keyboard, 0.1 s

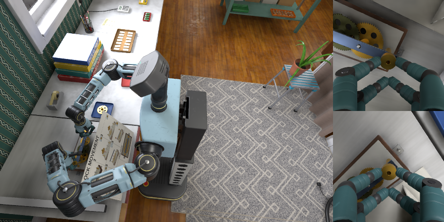R -409 1069 492, -1 100 0, 72 0 70, 19, tips 18 -17 130, 19 18 131, -19 6 127, -19 -6 127. L -455 1071 296, 1 100 1, 31 0 -95, 18, tips 18 17 130, 19 -18 131, -19 -6 127, -19 6 127. Base. Camera 1166, 6 85 53, 100 -7 0

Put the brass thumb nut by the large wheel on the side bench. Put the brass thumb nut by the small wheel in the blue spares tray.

R> d1 w3 q13 x15 L> d3 s2 q13 x15
